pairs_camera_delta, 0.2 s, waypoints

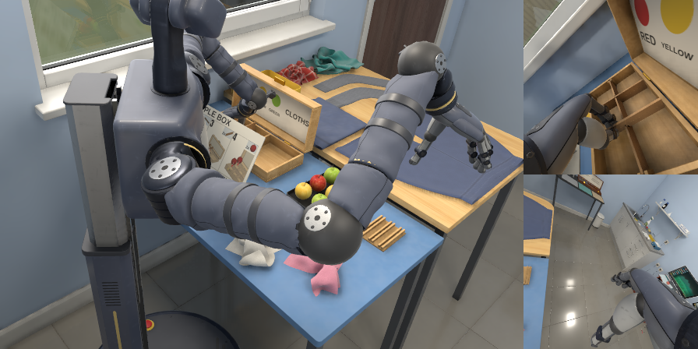R 343 -28 952, -7 80 60, 99 0 11, 96, tips 15 -12 123, 21 106 124, 4 106 125, -13 107 122, -28 104 102. L -101 -154 1873, -9 78 61, 73 47 -49, 0, tips 15 -38 124, 23 -52 125, 7 -53 125, -10 -43 56, -22 -41 51. Base. Camera 1061, 7 -80 -60

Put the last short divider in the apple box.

R: position x=+0 y=+0 z=+0 | L: position x=+0 y=+3 z=+2 thumb thumb_x=+6 thumb_y=-16 thumb_z=-6 index index_x=-2 index_y=+7 index_z=-3 middle middle_x=-1 middle_y=+8 middle_z=-4 ring ring_x=+0 ring_y=+0 ring_z=+0 little little_x=+1 little_y=+1 little_z=+0 | base forward=+0 left=+0 turn_left=+0.0
